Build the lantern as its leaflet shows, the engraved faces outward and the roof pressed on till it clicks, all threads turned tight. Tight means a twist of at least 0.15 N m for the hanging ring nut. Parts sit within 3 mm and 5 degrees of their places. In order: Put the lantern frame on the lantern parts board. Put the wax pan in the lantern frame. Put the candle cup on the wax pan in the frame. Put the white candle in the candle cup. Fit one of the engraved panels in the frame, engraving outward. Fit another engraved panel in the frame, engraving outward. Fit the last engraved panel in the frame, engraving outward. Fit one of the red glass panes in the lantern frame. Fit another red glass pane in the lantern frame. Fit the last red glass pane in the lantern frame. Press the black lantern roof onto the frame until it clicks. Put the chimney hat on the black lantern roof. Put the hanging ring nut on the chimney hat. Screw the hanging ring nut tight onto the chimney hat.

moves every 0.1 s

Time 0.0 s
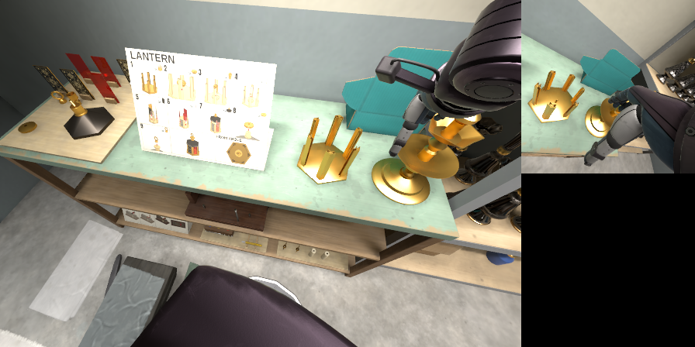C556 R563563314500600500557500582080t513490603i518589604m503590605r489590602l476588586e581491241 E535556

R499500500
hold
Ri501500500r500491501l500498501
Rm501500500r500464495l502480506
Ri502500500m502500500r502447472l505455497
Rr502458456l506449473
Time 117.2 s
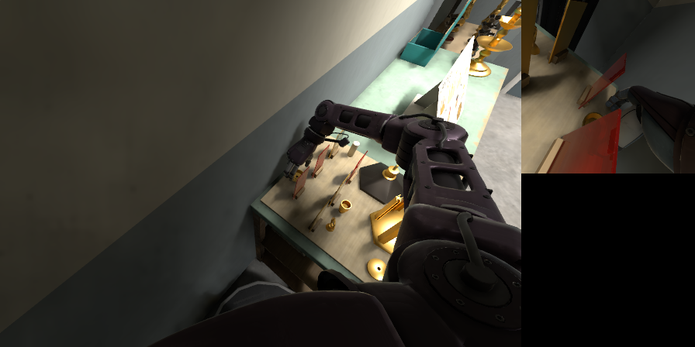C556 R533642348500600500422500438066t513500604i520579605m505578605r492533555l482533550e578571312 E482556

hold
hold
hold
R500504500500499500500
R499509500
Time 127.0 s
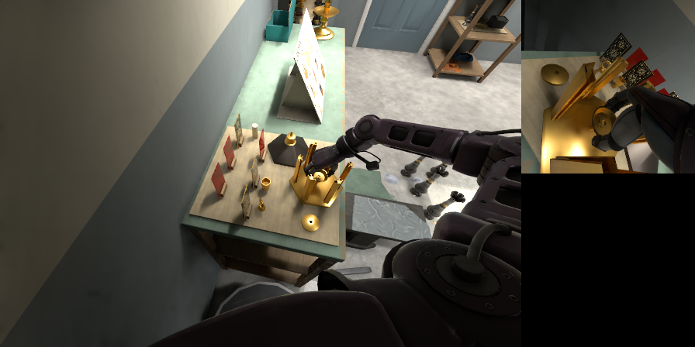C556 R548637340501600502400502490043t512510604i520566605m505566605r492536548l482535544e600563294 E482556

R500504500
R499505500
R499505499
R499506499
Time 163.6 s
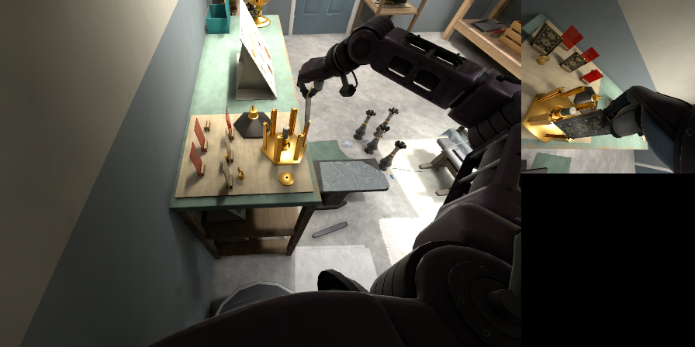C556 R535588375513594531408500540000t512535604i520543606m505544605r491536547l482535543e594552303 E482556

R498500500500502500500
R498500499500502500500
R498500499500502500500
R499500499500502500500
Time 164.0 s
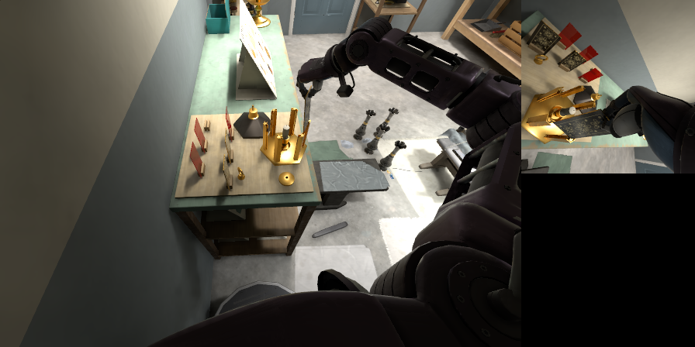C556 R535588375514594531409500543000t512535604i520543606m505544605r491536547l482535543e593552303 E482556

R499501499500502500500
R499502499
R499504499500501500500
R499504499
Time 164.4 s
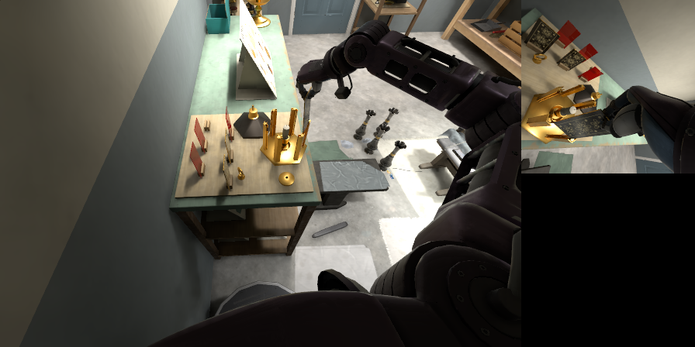C556 R535590375515594530410500544000t512535604i520543606m505544605r491536547l482535543e593552304 E482556

R499504499
R499504499
R500505498
R500505498
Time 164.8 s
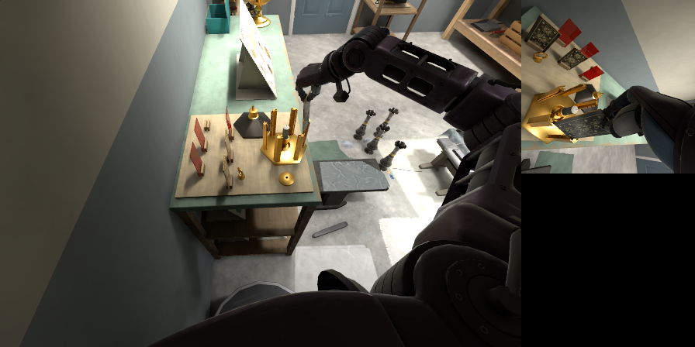C556 R535592375515594530410500545000t512535604i520543606m505544605r491536547l482535543e593553303 E482556

R500504498
R500502498
hold
hold
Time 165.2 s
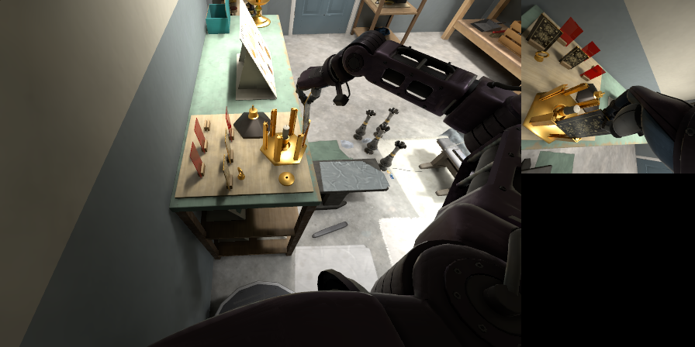C556 R535593375515594530410500545000t512535604i520543606m505544605r491536547l482535543e594554303 E482556

R499499499
hold
R499500499
R501506498
R504514496
R506521495
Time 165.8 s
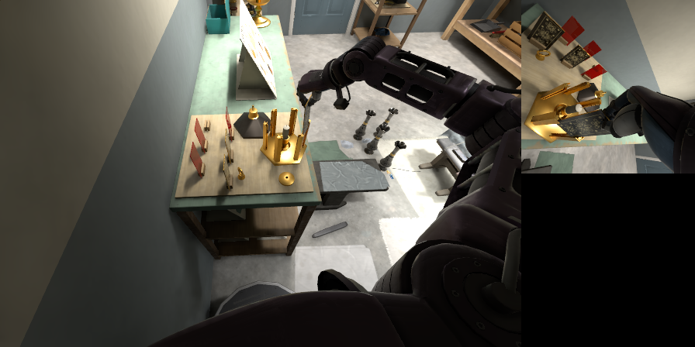C556 R537596375514594531411499545000t512535604i520543606m504544605r491536547l482535543e594554303 E482556

R506530496e504506495
R504534499e502506497
R501536499
R500536498
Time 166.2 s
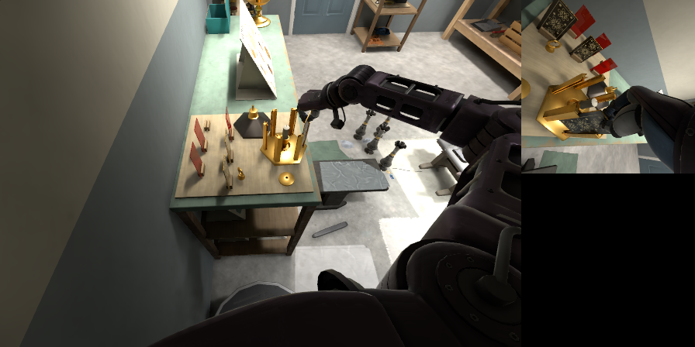C556 R538611374515594530410500545000t512535604i520543606m504544604r491536547l482535543e595557301 E482556

R499533499
R499526499
R499517499
R499508499
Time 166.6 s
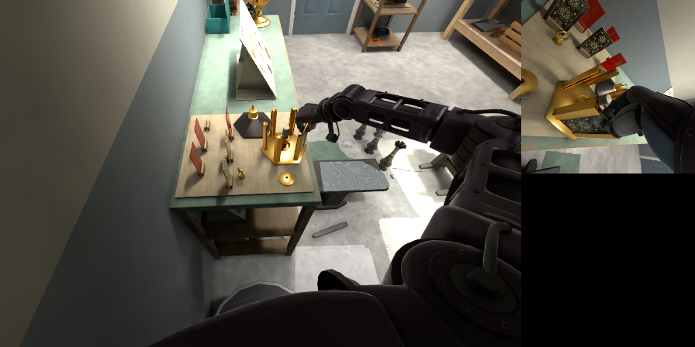C556 R538621374515594530411500545000t512535604i520543606m504544604r491536547l482535543e593561302 E482556

R499502499
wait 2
Rt503520491i497488495m500491496
Rt501500500i500499500m500499500
Rt500498500i500502500m500502500
R499501499t500497499i500505500m500504499
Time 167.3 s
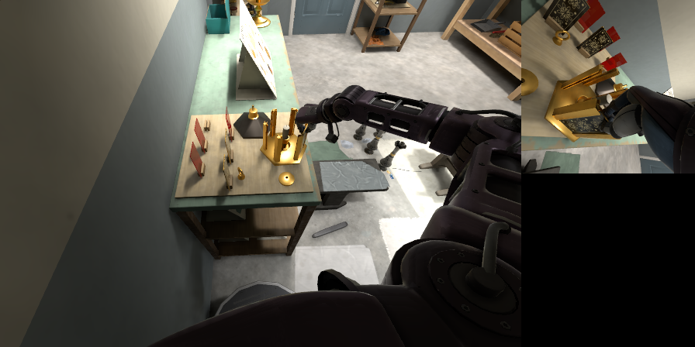C556 R538621374515594530411499545000t512532605i521544606m505545605r491536547l482535543e593561302 E482556

Rt500493499i500511500m500509500r500500501l500500501
Rt500493500i499510499m500509501r500497503l500499503
Rt500495501i499505500m500504501r500498505
Rr500499503l501499504
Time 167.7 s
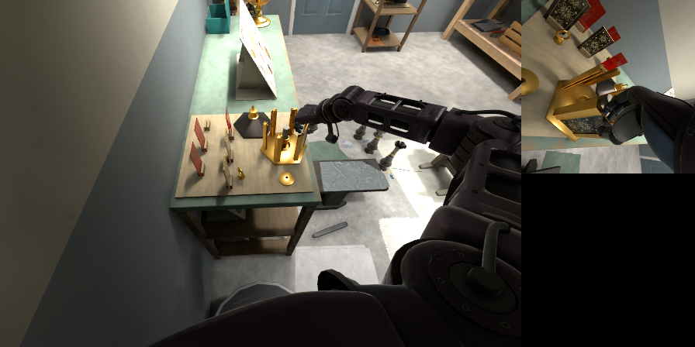C556 R538621374515594530410500545016t512525604i520554605m505554605r491534550l482534545e593562302 E482556

R499495499t501500500i500499500r500500502l500500503
R499488499r500500502
R493482497498500501500
R482480493494499502500r500500502l500500501
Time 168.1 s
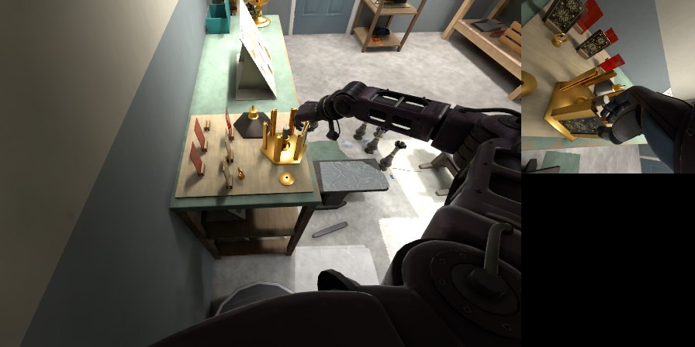C556 R537617374514595529411500545015t513525604i520553605m505553605r491534553l481534548e594560302 E482556

R469482487490498503500r500500502
R459486481488497505500
R454493476486494506500r500500501l501500501e484498515
R455501472484488506500r500500501
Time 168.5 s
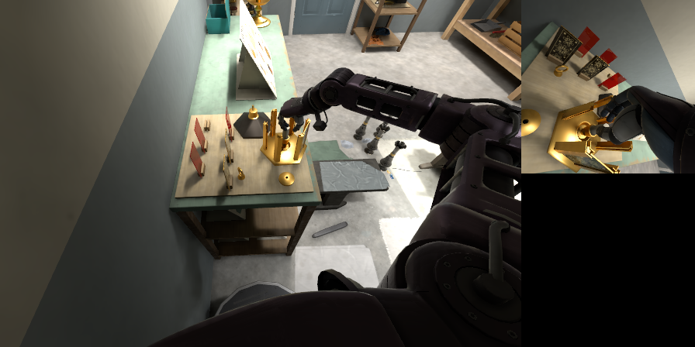C556 R523612366507599514408501540015t513525604i520553605m505553605r491534555l482534549e589559307 E482556

R462511476486486504500
R471520485491488503500l500499500
R481523493496492502500
R489520497499495502500
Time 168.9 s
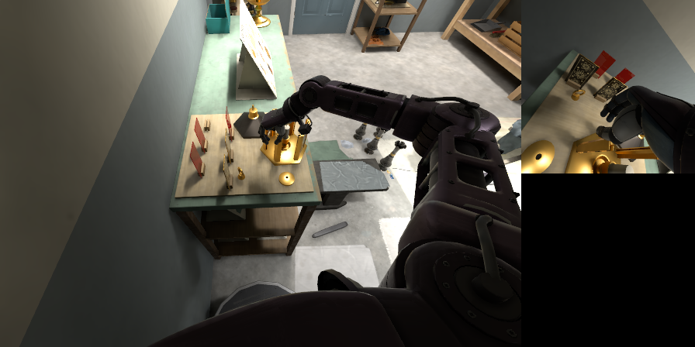C556 R510619359502600501403501524015t513525604i520553605m505553605r491534555l482533550e581563312 E482556

R494512498
R498505499501499500500
R499501499
hold
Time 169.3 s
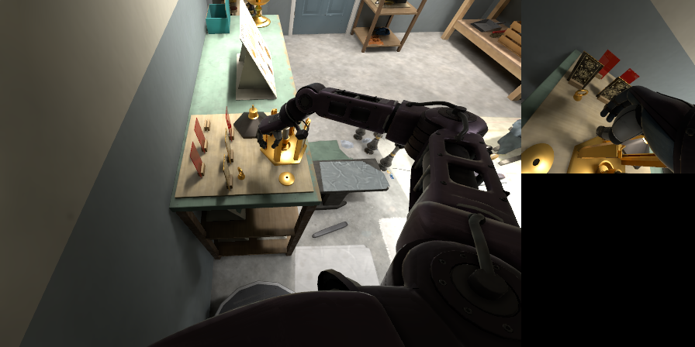C556 R509622359501600501402500522015t513525604i520553605m505553605r491534555l482533550e580565312 E482556

hold
R499497499
R499492499e500492500
R500484499e500483500
R500476499e501477500
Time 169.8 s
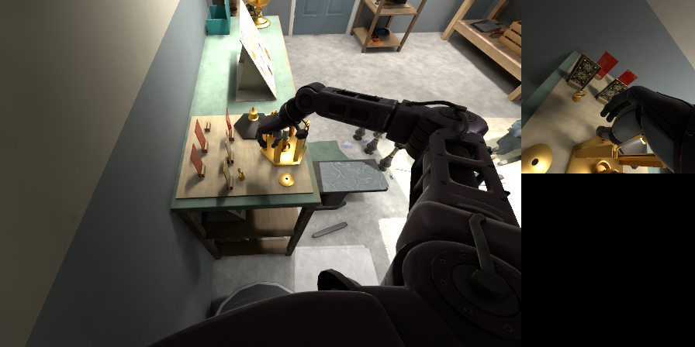C556 R509622359501600501402500522015t513525604i520553605m505553605r491534555l482533550e580565312 E482556

R499474499e501478500
R499476499e501480500
R499480499e501482499
R500481499e500481499
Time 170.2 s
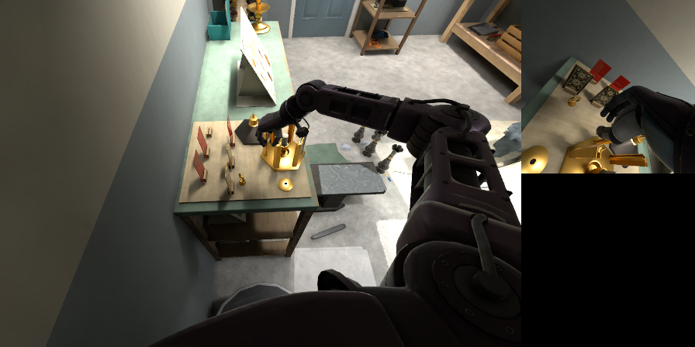C556 R509620359501600502402500522015t513525604i520553605m505553605r491534555l482533550e580564313 E482556

R499478499e500479499
R499475498e500476500
R499477498e500476500
R500483499e500479500
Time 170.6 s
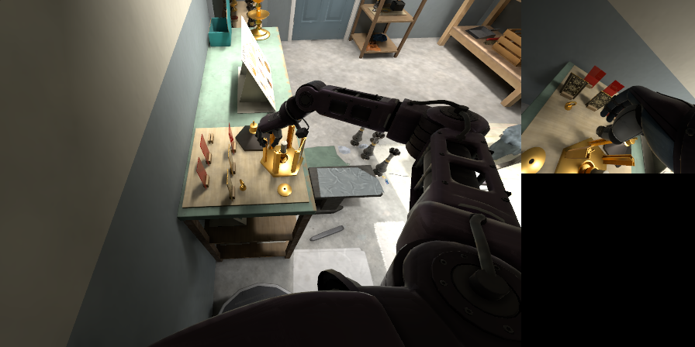C556 R509621359501600502402500522015t513525604i520553605m505553605r491534555l482533550e580565312 E482556

R500491499e499489500
R499497499e500495500
hold
hold
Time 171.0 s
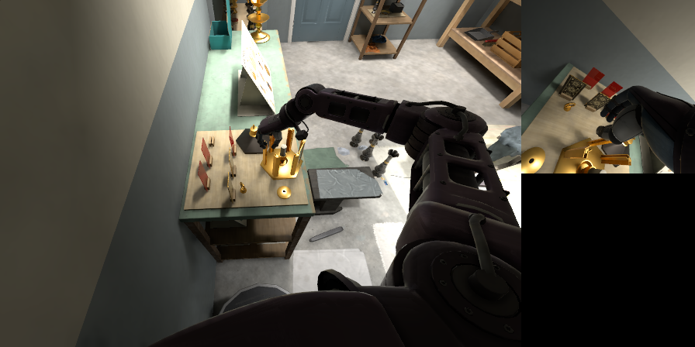C556 R509622359501600502402500522015t513525604i520553605m505553605r491534555l482533550e580565313 E482556

hold
R492500499499498500500
R484502499497496500500
R474504496495495501500
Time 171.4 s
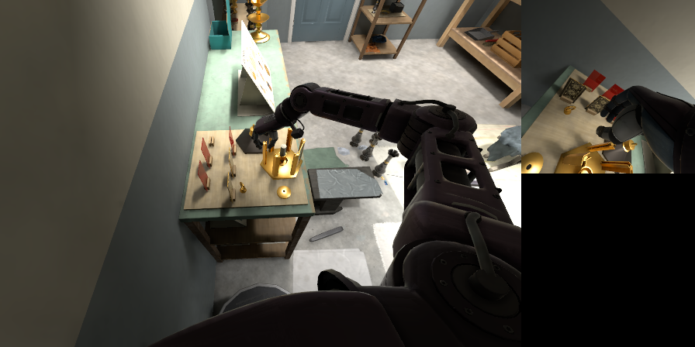C556 R505623359500600499402501519015t513525604i520553605m505553605r491534555l482533550e577566314 E482556

R467506491493494501500
R461510485490493501500
R457514480487492501500
R458519477485491501500
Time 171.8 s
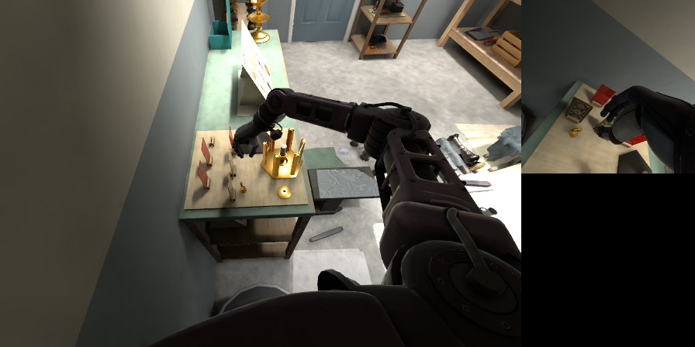C556 R489628353500599483400501508015t513525604i520553605m505553605r491534555l482533550e564571319 E482556

R462522476485491501500
R469521479488492501500
R475519481491493501500
R483514486495495501500
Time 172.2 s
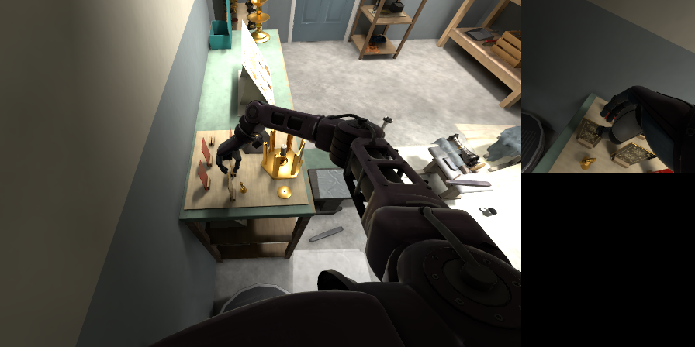C556 R477636344501594467400500497015t513525604i520553605m505553605r491534555l482533550e550578320 E482556

R489510490497497500500
R494504495
hold
hold
hold
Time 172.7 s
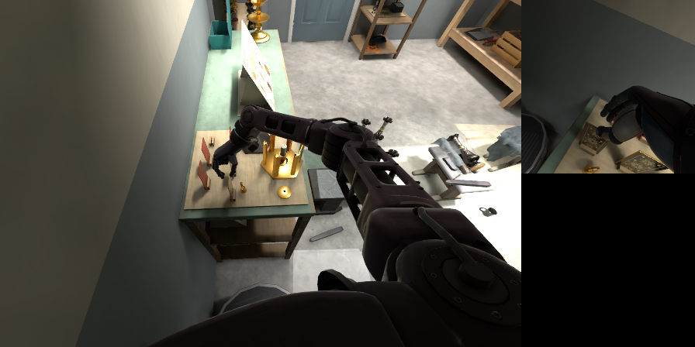C556 R475638343502594466400500495015t513525604i520553605m505553605r491534555l482533550e546580319 E482556

R500505499
R500511499e496503499
R500517499501499500500e494505498
R500519499t500504500i500495500m500495500
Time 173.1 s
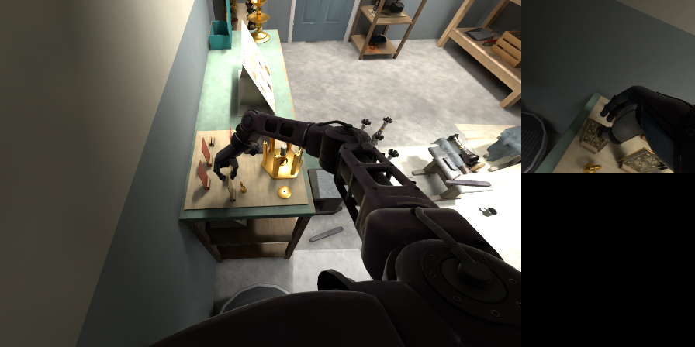C556 R476643343502594466400500494014t513526604i520553605m505553605r491534555l482533550e544581319 E482556

R500516499
R499511499t500504500i500495500m500495500
R500506499t500504500i500495500m500495500
R499502498500500500500t500504500i500495500m500495500
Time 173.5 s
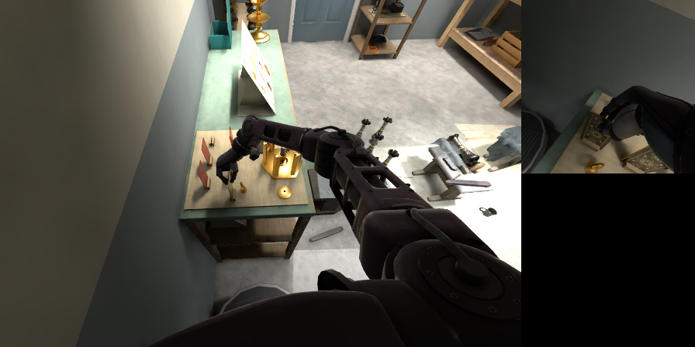C556 R476647343502594466400500494002t513531604i520546606m505546606r491534555l482533550e542584318 E482556

Rt500504500i500495500m500495500
Rt500501500m500498500
Rt501514494i498493496m500494496r500500499
Rt504528485i496487493m499487491r500500497l501500498
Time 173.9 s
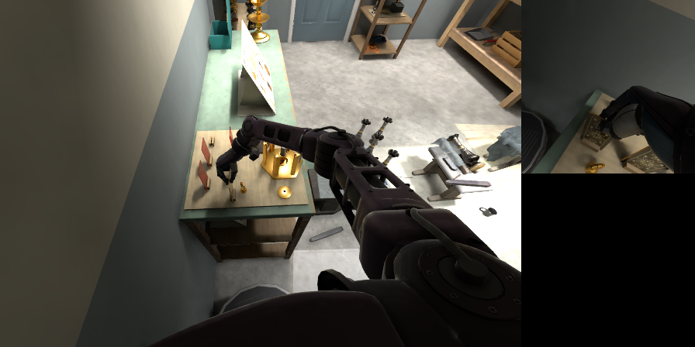C556 R476647343502594466400500494000t513532604i520543605m505543605r491534555l482533550e542584318 E482556

Rt506537476i495482489m498483488
R500495499t506535478l501500498
R500487499i495481490r500500498l501500498
R500477499m498483488r500500498
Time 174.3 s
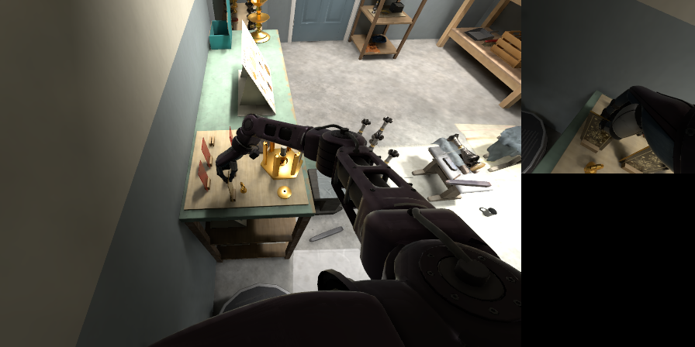C556 R476644343502594466400500494000t513534603i520543605m505543605r492533552l483533547e543583318 E482556

R500469499r500500498l500500498
R499461499
R499454499m498483489r500500498l500500498e513476508
R499453499e512475507
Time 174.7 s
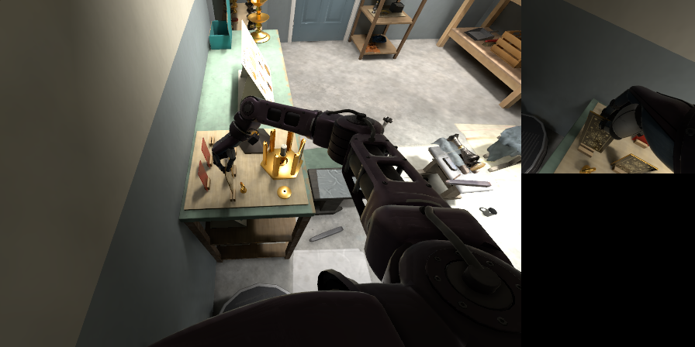C556 R476629343502594467400500494000t513534603i520543605m505543605r492533550l482533545e548576321 E482556

R500458498e509478506
R500467499r500501498l500501499e506484504
R499477499e504489502
R499485499e502493502
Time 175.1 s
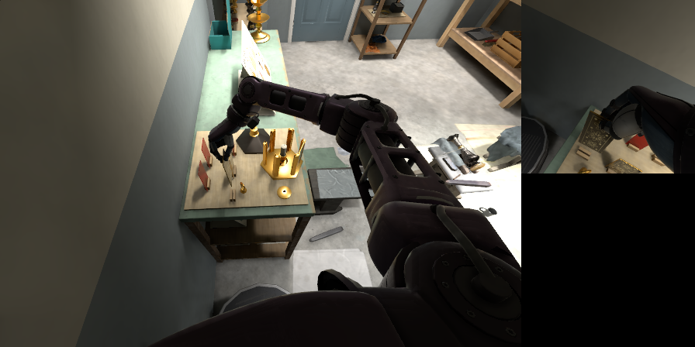C556 R476617343502594467400500494000t513534603i520543605m505543605r492534548l482534544e551569323 E482556

hold
hold
hold
hold
R499499498500501500500
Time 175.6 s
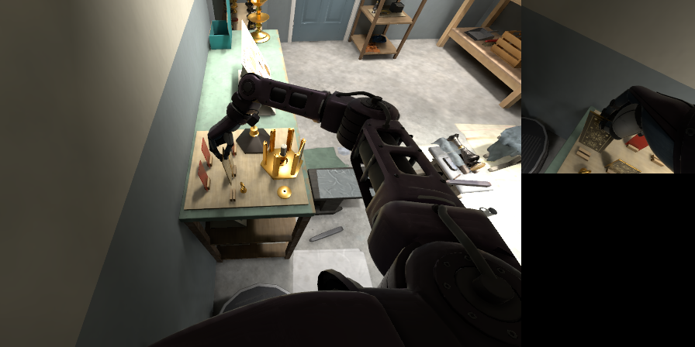C556 R476616343502594466400500494000t513534603i520543605m505543605r492534548l482534543e551568323 E482556

R500499498500503500500
R502499498500505500500
R503500497500508500500
R505500496500512500500
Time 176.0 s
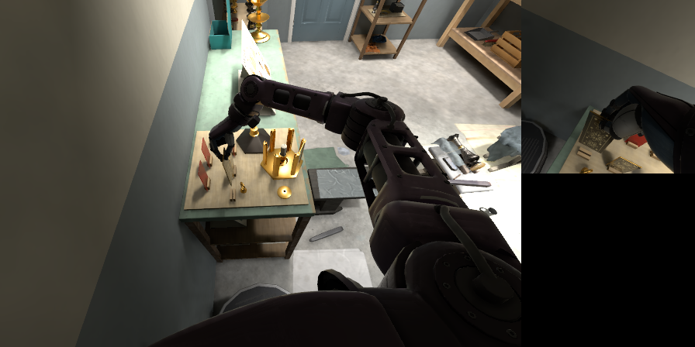C556 R476616342500594466400500501000t513534603i520543605m505543605r492534548l482534543e554568322 E482556

R506500497500516500500
R507500498500519500500
R507500499500521500500
R508500500500522500500e523491494
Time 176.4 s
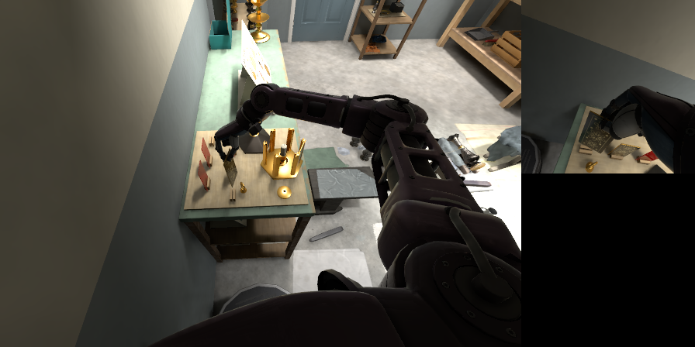C556 R479616342491594467404500527000t513534603i520543605m505543605r492534548l482534543e563567320 E482556

R508499501500522500500e521486495
R508500502501522500500e517487496
R507500502500521500500e515488496
R507499502500521500500e512487497
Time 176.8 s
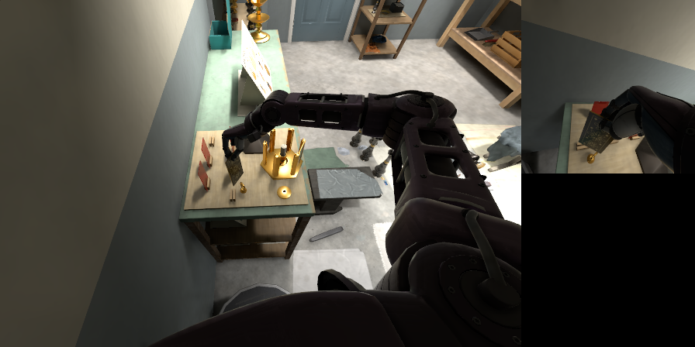C556 R482617343481594472416500555000t513534603i520543605m505543605r492534548l482534543e570563318 E482556

R507499503500520500500e509487498
R507499504500520500500e507490498
R507499504500521500500e506492498
R507498505500523500500e504491499
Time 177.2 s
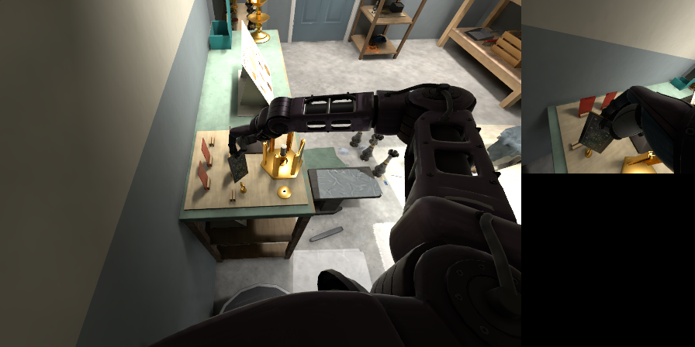C556 R485617345474594478435500576000t513534603i520543605m505543605r492534548l482534543e574558317 E482556

R508498506500524500500e502490500
R509497508500525500500e500489501
R510497509500527500500e499486502
R512497511500530500500e494485504
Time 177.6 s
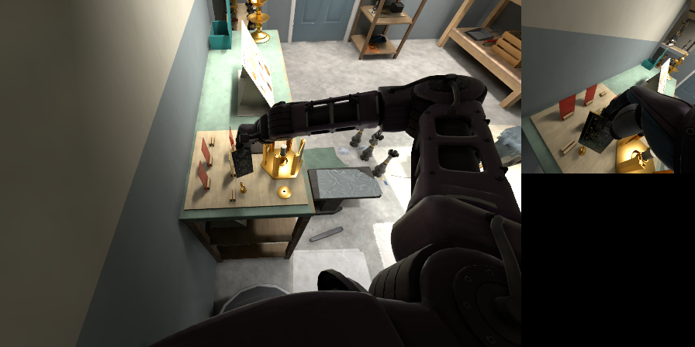C556 R489616349468594488465500594000t513534603i520543605m505543605r492534548l482534543e574554318 E482556

R513496512500532500500e490481506
R514494514500533500500
R516492517500535500500
R519491519500538500500
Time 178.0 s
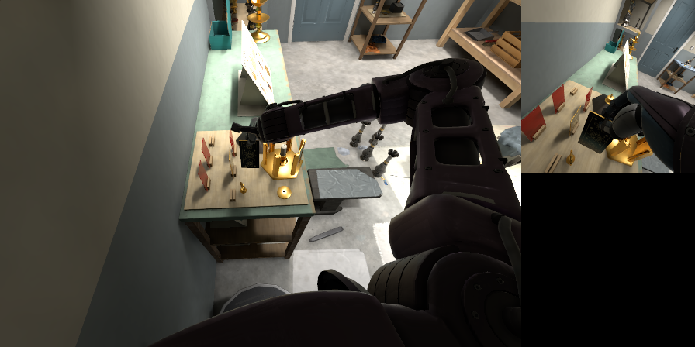C556 R495614356466594504511500599000t513534603i520543605m505543605r492534548l482534543e570550320 E482556

R523487521500540500500
R526483524500542499500
R526481523499539499500
R523481520499533500500e456420504
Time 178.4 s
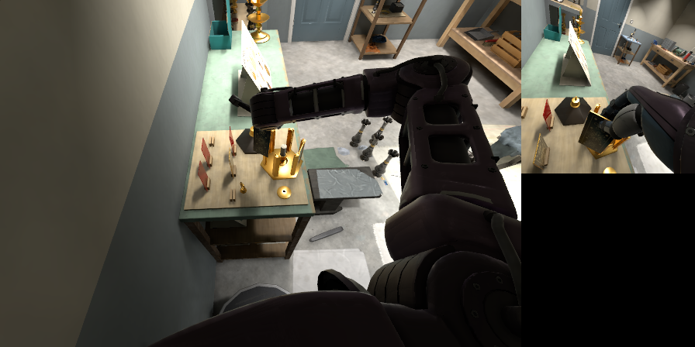C556 R504609365471594519556500583000t513534603i520543605m505543605r492534548l482534543e565548322 E482556

R520481516500526500500e459422500
R521479515501523499500e474450496
R516484509500517499500e490482497
R509492504499509499500e495493499
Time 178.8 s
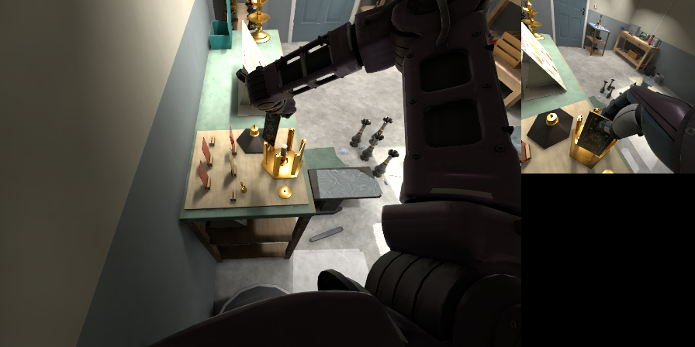C556 R513602372480594528582500558000t513534603i520543605m505543605r492534548l482534543e555527322 E482556

R504496502500504500500
hold
hold
R499498498500500499500
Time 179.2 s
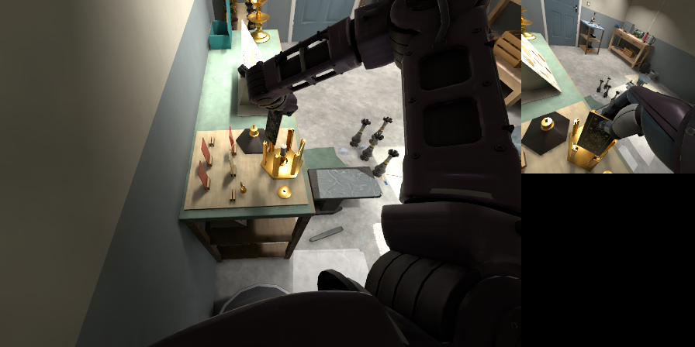C556 R514601373481594529584500555000t513534603i520543605m505543605r492534548l482534543e554526321 E482556

hold
R500500499
R499505498
R499511498
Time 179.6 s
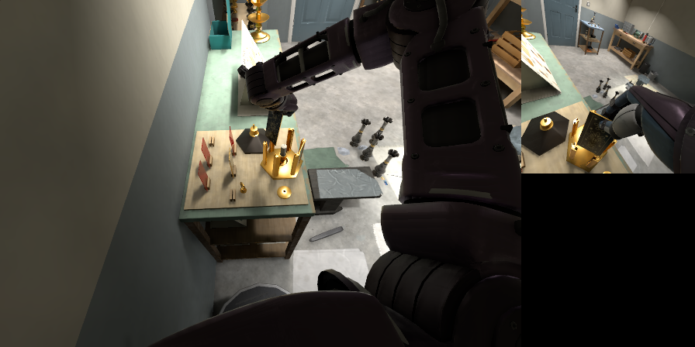C556 R514602373482594529584500555000t513534603i520543605m505543605r492534548l482534543e553526322 E482556

R499516498
R499519499
R499517499
R500512498
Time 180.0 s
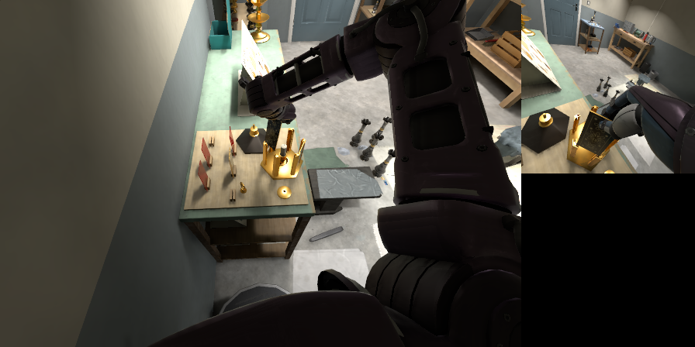C556 R514610373482594528584500555000t513534603i520543605m505543605r492534548l482534543e552531323 E482556

R500506498
hold
hold
hold
R499499499
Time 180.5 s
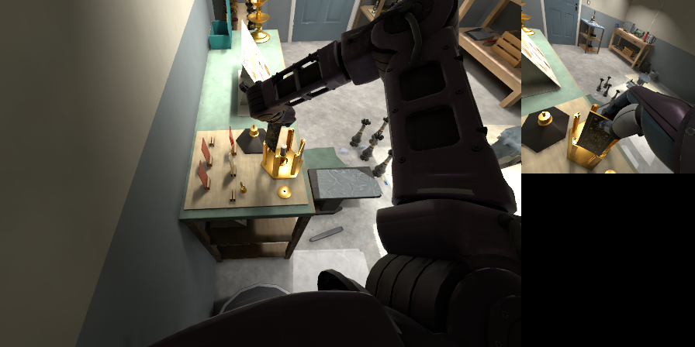C556 R514611373482594529584500555000t513534603i520543605m505543605r492534548l482534543e552532323 E482556

R500501499500500501500
R501503499
R502504499
R501504500
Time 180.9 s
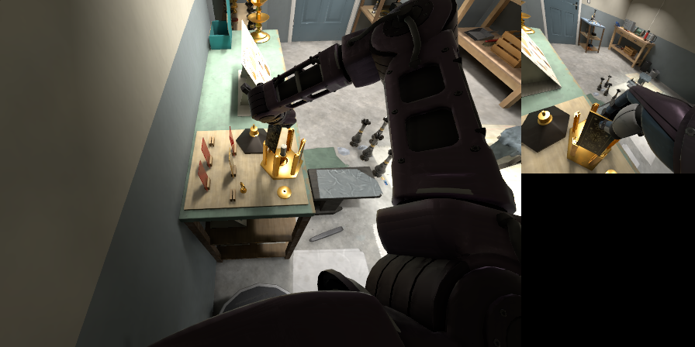C556 R515613373481594528584501555000t513534603i520543605m505543605r492534548l482534543e552533323 E482556

R500504500e504509501
R499504499e504509501
R500504498e502507501
R499503498
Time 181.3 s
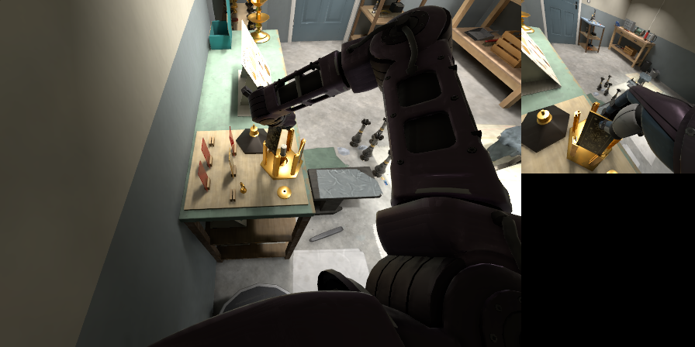C556 R515615373481594529584501555000t513534603i520543605m505543605r492534548l482534543e553537324 E482556

R498504498
R498504497
R498504497
R499503498
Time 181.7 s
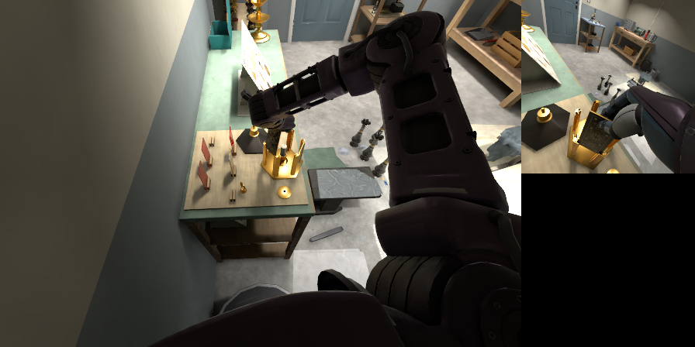C556 R514617373481594529584500555000t513534603i520543605m505543605r492534548l482534543e553538324 E482556

hold
hold
hold
R497506496
R494513495
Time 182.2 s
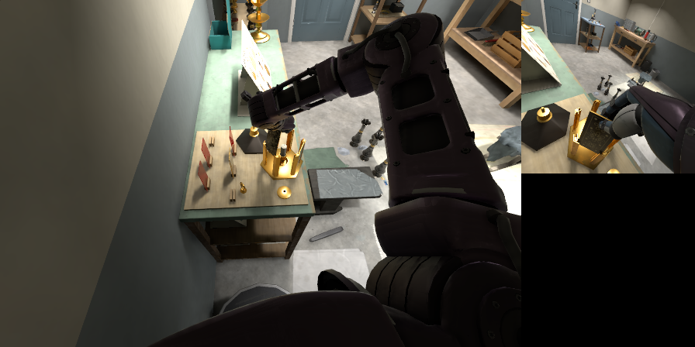C556 R514619373481594529584501555000t513534603i520543605m505543605r492534548l482534543e552539324 E482556

R492520494
R493526495
R495532495e495529503
R498534497e496532501
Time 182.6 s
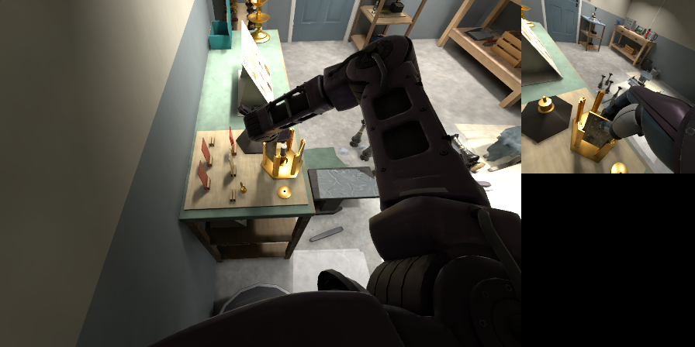C556 R512629371481594528584500555000t513534603i520543605m505543605r492534548l482534543e549547326 E482556

R499535498e499535499
R499532498e498532498
R499526498e499525497
R499517498e499517498
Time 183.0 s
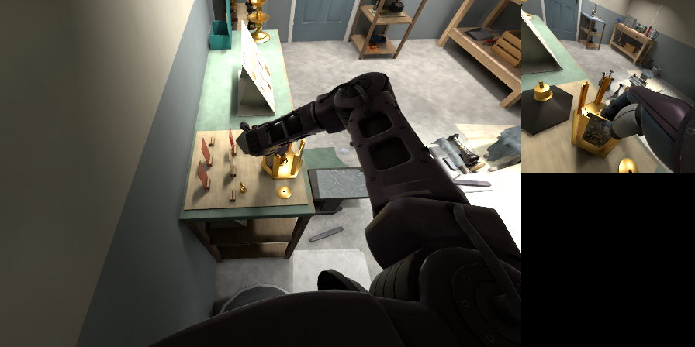C556 R511643371481594528584500555000t513534603i520543605m505543605r492534548l482534543e548560325 E482556

R499508498
Rt506533479i495482490m498482488r500501499l500501499
hold
R499500498
hold
Rt503518492i498490496m499490495
Rt500499500i500499500m500499500
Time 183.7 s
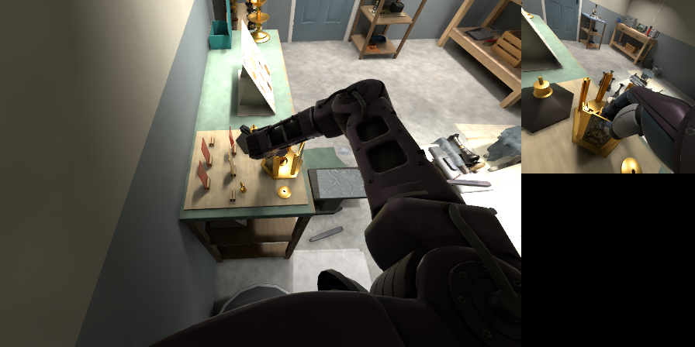C556 R511645371481594529584500555000t513534604i521543605m504544605r492535547l482535543e548562325 E482556

Rt500498500i500502500m501502500
Rt500496500i500504500m501504500
Rt500493500i500511500m500509499r500500501l500500501
Ri500511499m500509499r500499503l500499502
